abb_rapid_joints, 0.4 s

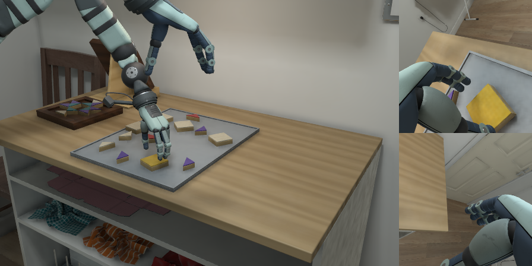R joints 158 46 55 109 72 -16 -31, 480 -252 337, 0 0 -100, 100 0 0, 81, tips 13 -10 103, 18 89 104, 3 90 105, -11 90 102. L joints 128 -8 -1 103 -37 -3 -51, 487 44 52, 0 0 -100, -39 92 1, 62, tips 13 -2 104, 20 -76 105, 5 -77 105, -8 -34 55. Torso joints 685. Base. Camera 318 -913 499, 27 88 -38, 96 -29 0
T_ROB_R: MoveAbsJ [157.6,46.1,55.1,108.5,72.1,-15.8,-31.4], vmax, fine, tool0;
T_ROB_R: g_MoveTo 80.6;
T_ROB_R: Set_thumb [12.5,-10.3,103.3];
T_ROB_R: Set_index [17.8,89.0,104.3];
T_ROB_R: Set_middle [3.3,89.6,105.3];
T_ROB_R: Set_ring [-10.6,89.9,102.2];
T_ROB_L: MoveAbsJ [128.1,-8.3,-1.2,103.2,-37.4,-2.7,-50.7], vmax, fine, tool0;
T_ROB_L: g_MoveTo 61.8;
T_ROB_L: Set_thumb [12.7,-2.1,104.3];
T_ROB_L: Set_index [20.2,-76.3,105.5];
T_ROB_L: Set_middle [4.9,-76.9,105.3];
T_ROB_L: Set_ring [-8.3,-33.9,55.3];
Set_torso [684.9];
Set_base [0.0,0.0,0.0];

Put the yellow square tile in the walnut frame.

T_ROB_L: MoveAbsJ [128.0,-8.1,-1.4,103.3,-37.6,-2.7,-51.1], vmax, fine, tool0;
T_ROB_L: g_MoveTo 62.1;
T_ROB_L: Set_thumb [12.7,-1.9,104.3];
T_ROB_L: Set_index [20.2,-76.2,105.4];
T_ROB_L: Set_middle [4.9,-77.1,105.3];
T_ROB_L: Set_ring [-8.2,-34.0,55.0];
Set_base [0.1,-0.1,0.0];
